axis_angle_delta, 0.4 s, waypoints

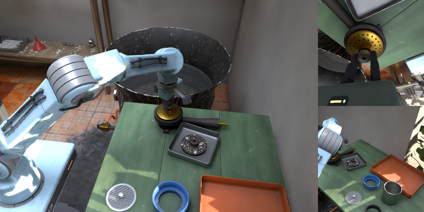R 546 279 98, 0 0 -100, -42 -91 0, 29. Camera 613 -446 759, -10 74 -67, 99 13 0

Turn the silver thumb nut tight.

position: -0.8 0.9 0.0; rotation: 0.00 0.00 -1.00 47.1; gripper: 0.0
